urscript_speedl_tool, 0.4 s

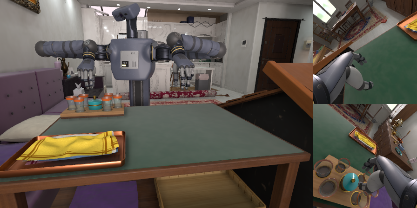R -330 136 874, 0 100 -1, 10 -1 -100, 44, tips 15 17 124, 24 76 126, 6 76 125, -10 41 66, -21 39 59. L 105 114 754, 0 100 0, -34 0 94, 66, tips 15 -6 124, 24 -87 126, 6 -88 125, -10 -40 66, -22 -39 59. Base. Camera 286, 0 26 97, 100 0 0

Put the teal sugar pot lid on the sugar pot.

speedl(in_tool([-0.080, 0.091, -0.053, -0.05, 0.00, -0.02]), a=5) # right
rq_move(102) # right
set_thumb([0.000, -0.012, 0.000]) # right
set_index([0.000, 0.015, 0.000]) # right
set_middle([0.000, 0.016, 0.000]) # right
set_ring([0.000, 0.000, 0.000]) # right
set_little([0.000, 0.000, 0.000]) # right
speedl(in_tool([0.000, 0.000, -0.015, 0.00, 0.00, 0.00]), a=5) # left
rq_move(49) # left
set_thumb([0.000, 0.008, 0.000]) # left
set_index([0.000, -0.010, 0.000]) # left
set_middle([0.000, -0.010, 0.000]) # left
set_ring([0.000, 0.000, 0.000]) # left
set_little([0.000, 0.000, 0.000]) # left
set_base([0.000, 0.000, 0.000])
